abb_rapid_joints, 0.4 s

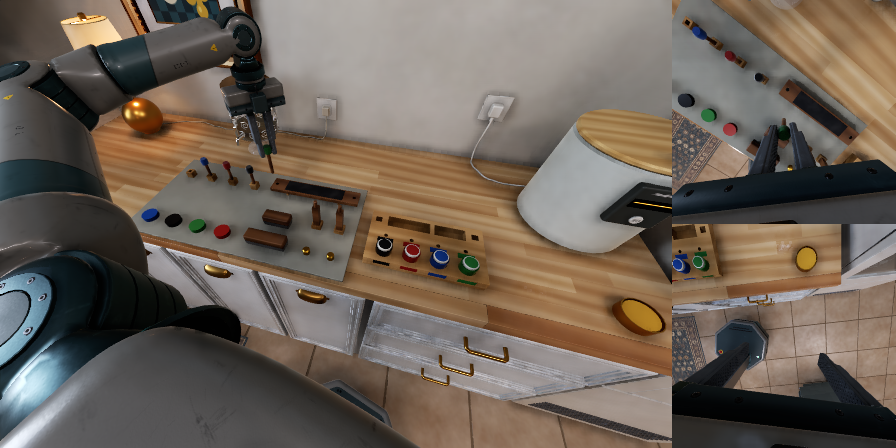R joints 157 78 -130 129 -64 103 -130, 370 -424 1226, 0 0 -100, 0 -100 0, 128. L joints 101 72 -92 103 -85 98 -89, 534 494 1120, 0 0 -100, 86 -50 0, 22. Torso joints 783. Base. Head 30 50. Camera 121 39 1503, 56 32 -77, 50 -87 0
T_ROB_R: MoveAbsJ [157.3,77.7,-129.8,129.0,-63.6,102.9,-130.4], vmax, fine, tool0;
T_ROB_R: g_MoveTo 128.0;
T_ROB_L: MoveAbsJ [101.3,72.2,-91.5,103.1,-84.7,98.3,-89.0], vmax, fine, tool0;
T_ROB_L: g_MoveTo 22.1;
Set_torso [782.6];
Set_base [0.0,0.0,0.0];
Set_head [30.0,49.9];

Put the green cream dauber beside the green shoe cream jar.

T_ROB_R: MoveAbsJ [157.4,77.8,-129.7,129.0,-63.5,103.0,-130.4], vmax, fine, tool0;
T_ROB_L: MoveAbsJ [101.2,61.4,-91.1,108.8,-81.9,96.3,-72.4], vmax, fine, tool0;
T_ROB_L: g_MoveTo 12.4;
